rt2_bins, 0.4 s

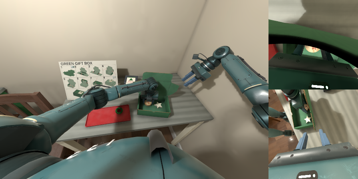R 598 -207 1001, -5 50 -86, 100 9 -1, 40. L 535 0 820, 14 0 -99, 9 -100 1, 53. Base. Head 12 45. Camera 109 17 1366, 69 15 -71, 21 -98 0

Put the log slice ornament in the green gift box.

0 128 128 128 128 128 128 161 128 128 116 128 129 130 138 128 128 128 128 128
